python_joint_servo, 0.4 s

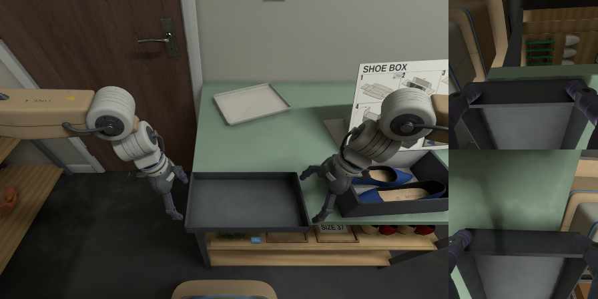R joints 87 44 -104 104 -63 1 -32, 369 -240 843, -2 23 -97, -100 -1 1, 115, tips 0 -66 146, 0 65 147. L joints 87 24 -104 100 -62 -2 -16, 367 119 843, -2 -24 -97, 100 -1 -2, 95, tips 0 56 146, 0 -55 147. Torso joints 509. Base. Head 0 50. Camera 99 -1 1374, 64 0 -77, 0 -100 0
right.servo_j([1.522, 0.770, -1.818, 1.812, -1.099, 0.017, -0.556])
right.gripper.move(0.115)
right.move_thumb(0.000, -0.066, 0.146)
right.move_index(0.000, 0.065, 0.147)
left.servo_j([1.520, 0.415, -1.819, 1.737, -1.080, -0.029, -0.274])
left.gripper.move(0.095)
left.move_thumb(0.000, 0.056, 0.146)
left.move_index(0.000, -0.055, 0.147)
torso.move(0.509)
base.move(0.000, 0.000, 0.000)
head.move(0.001, 0.871)

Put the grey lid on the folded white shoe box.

right.servo_j([1.495, 0.729, -1.817, 1.799, -1.082, -0.012, -0.535])
left.servo_j([1.498, 0.372, -1.820, 1.706, -1.067, -0.052, -0.266])
left.move_thumb(0.000, 0.057, 0.146)
